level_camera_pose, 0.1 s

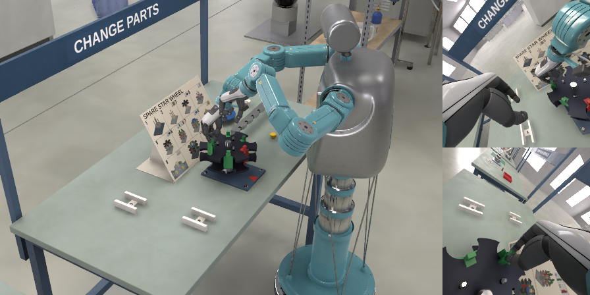R -25 1171 1889, 0 100 -4, -88 -2 -48, 0, tips 15 36 124, 17 55 125, 7 45 63. L 45 1002 1754, 0 100 0, 96 0 -27, 14, tips 15 -27 124, 15 -67 125, 7 -44 74. Base. Camera 1348, 1 54 84, 100 -1 0
R494793722500600496412498452000t500500500i500500500m500500500 L511751688500600500596500473014t500500500i500500500m500500500 B500500500

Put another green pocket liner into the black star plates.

R494794722t504527488i505472486
